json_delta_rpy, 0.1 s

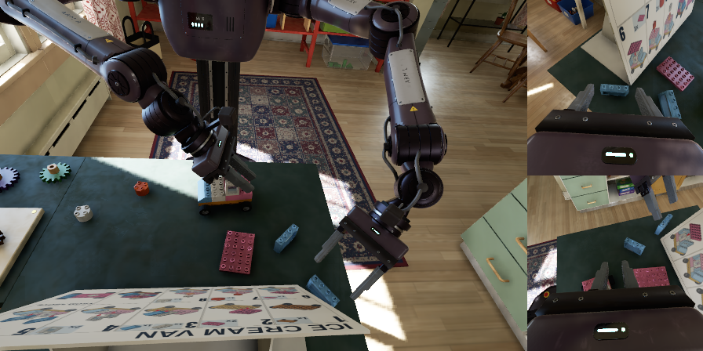R 549 95 125, 11 71 -70, 99 -15 0, 24. L 733 261 76, 42 -57 -71, -81 -59 1, 76. Base. Camera 942 61 553, -69 12 -72, 6 99 10

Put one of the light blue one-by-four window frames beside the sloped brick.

{"right": {"position": {"x": 7.4, "y": 10.3, "z": -2.4}, "rotation": {"roll": -0.1, "pitch": -0.1, "yaw": -4.2}, "grip": 0.54}}
